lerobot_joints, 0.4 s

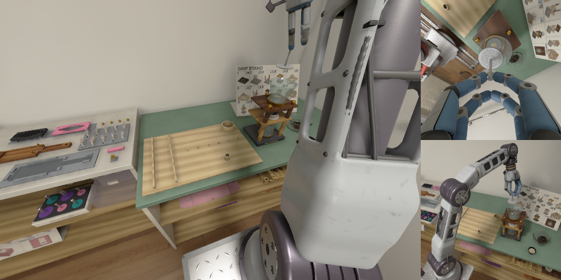R joints 24 22 62 -19 101 13, 767 -296 1233, -22 -25 -94, 76 -65 -1, 7, tips 19 -12 146, 18 11 146, -18 5 143, -18 -5 143. Torso joints 336. Head -18 43. Camera 315 164 1313, 70 -23 -68, -31 -95 0
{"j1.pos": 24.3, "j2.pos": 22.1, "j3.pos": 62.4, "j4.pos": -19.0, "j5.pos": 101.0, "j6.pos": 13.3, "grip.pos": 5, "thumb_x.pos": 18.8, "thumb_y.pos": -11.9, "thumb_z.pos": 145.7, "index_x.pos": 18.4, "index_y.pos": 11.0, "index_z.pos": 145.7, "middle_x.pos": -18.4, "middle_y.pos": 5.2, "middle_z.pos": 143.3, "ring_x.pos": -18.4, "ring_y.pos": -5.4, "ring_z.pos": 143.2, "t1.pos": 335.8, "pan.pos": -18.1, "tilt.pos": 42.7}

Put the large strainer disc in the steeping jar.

{"j1.pos": 25.8, "j2.pos": 23.1, "j3.pos": 67.1, "j4.pos": -19.1, "j5.pos": 95.2, "j6.pos": 13.6, "grip.pos": 0, "thumb_x.pos": 18.7, "thumb_y.pos": 3.7, "thumb_z.pos": 138.6, "index_x.pos": 18.4, "index_y.pos": -10.6, "index_z.pos": 134.9, "middle_x.pos": -18.4, "middle_y.pos": -9.9, "middle_z.pos": 135.5, "ring_x.pos": -18.4, "ring_y.pos": 10.5, "ring_z.pos": 134.5, "t1.pos": 335.8, "pan.pos": -18.3, "tilt.pos": 42.6}
